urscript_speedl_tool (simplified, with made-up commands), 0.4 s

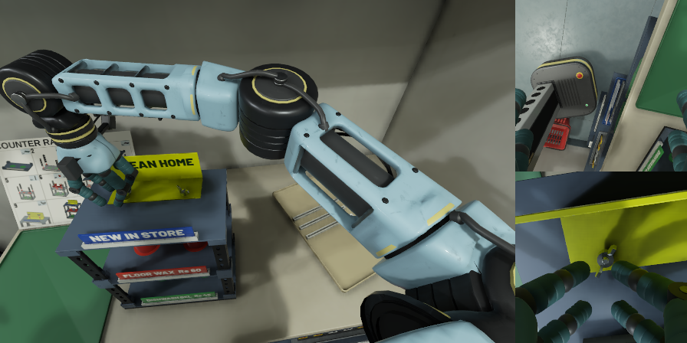R -281 356 304, -1 100 0, 100 1 -4, 16, tips 18 -16 131, 19 16 131, -19 16 131, -19 -16 131. L -486 456 -56, 8 100 4, -38 0 93, 112, tips 19 66 131, 19 -66 131, -19 -66 131, -19 66 131. Base. Head -32 44. Camera 1577, 0 70 72, 100 0 0

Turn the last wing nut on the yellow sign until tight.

right: speedl(in_tool([0.013, 0.039, -0.001, -0.12, 0.18, -2.18]), a=5)
right: rq_move(220)
right: set_thumb([0.000, 0.000, 0.000])
right: set_index([0.000, 0.000, 0.000])
right: set_middle([0.000, 0.000, 0.000])
right: set_ring([0.000, 0.000, 0.000])
left: speedl(in_tool([0.000, 0.000, 0.000, 0.00, 0.00, 0.00]), a=5)
left: rq_move(0)
left: set_thumb([0.000, 0.000, 0.000])
left: set_index([0.000, 0.000, 0.000])
left: set_middle([0.000, 0.000, 0.000])
left: set_ring([0.000, 0.000, 0.000])
set_base([0.000, 0.000, 0.000])
set_head([0.00, 0.00])
